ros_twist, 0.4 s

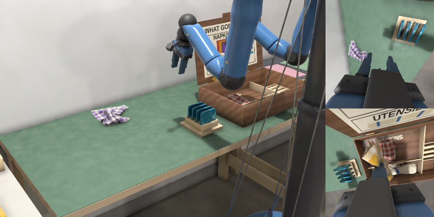R 468 -134 1064, 15 0 -99, -1 -100 0, 2. L 469 205 1090, 28 0 -96, -96 1 -28, 45. Base. Camera -861 1254 1678, 73 -53 -42, -59 -81 -1

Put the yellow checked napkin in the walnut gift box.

right_twist: {linear: {x: 0.000, y: 0.000, z: 0.000}, angular: {x: 0.00, y: 0.00, z: 0.00}}
right_gripper: {position: 0.003}
left_twist: {linear: {x: 0.000, y: 0.000, z: 0.000}, angular: {x: 0.00, y: 0.00, z: 0.00}}
left_gripper: {position: 0.045}
cmd_vel: {linear: {x: -0.003, y: -0.149}, angular: {z: 0.000}}
